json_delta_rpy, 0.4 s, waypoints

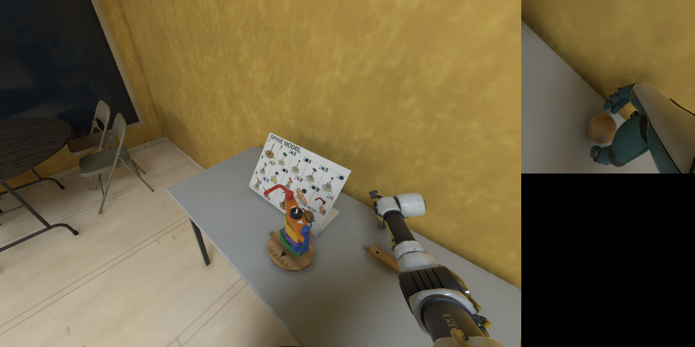R 477 -662 46, 0 0 -100, 66 -75 0, 61, tips 15 9 124, 23 85 125, 6 85 125, -10 40 66, -21 39 60. Base. Camera 83 -27 721, 76 -19 -62, -24 -97 0

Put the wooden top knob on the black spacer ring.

{"arm": {"position": {"x": -0.3, "y": 0.2, "z": -6.3}, "rotation": {"roll": 0.1, "pitch": 0.1, "yaw": -0.5}, "grip": 0.28, "thumb": {"thumb_x": -0.1, "thumb_y": 10.6, "thumb_z": -0.3}, "index": {"index_x": 0.1, "index_y": -10.6, "index_z": -0.3}, "middle": {"middle_x": 0.0, "middle_y": -10.3, "middle_z": -0.3}, "ring": {"ring_x": 0.0, "ring_y": 0.0, "ring_z": -1.0}, "little": {"little_x": 0.0, "little_y": 0.3, "little_z": -0.4}}, "base": {"forward": 0.0, "left": 0.1, "turn_left": 0.0}}
